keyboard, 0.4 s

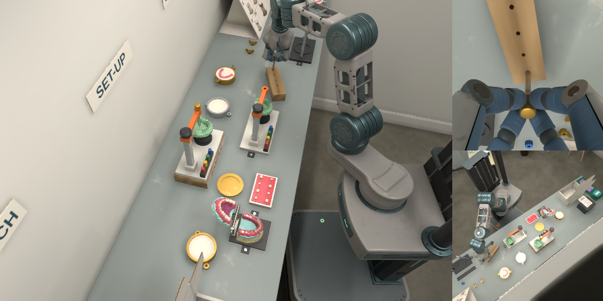R 186 838 1040, 3 97 26, -64 -18 75, 12, tips 0 -15 156, 16 0 157, 0 16 157, -16 0 156. Base. Camera 947, 0 82 58, 100 0 0

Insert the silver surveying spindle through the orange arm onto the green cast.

> r16 x12
